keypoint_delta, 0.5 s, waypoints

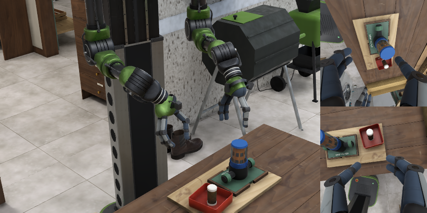R 29 838 1441, 30 89 -34, -75 0 -66, 58, tips 0 -38 146, 12 36 147, -12 37 147. L 230 828 1551, -3 97 -24, 52 -19 -84, 100, tips 0 59 145, 12 -58 147, -12 -58 147. Base. Camera 1844, -2 44 90, 100 4 0

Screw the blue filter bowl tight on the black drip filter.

R500500500503500503496500497t500500500i500501500m500500500 L491502539508473467507508467t500500500i500500500m500500500 B500500500
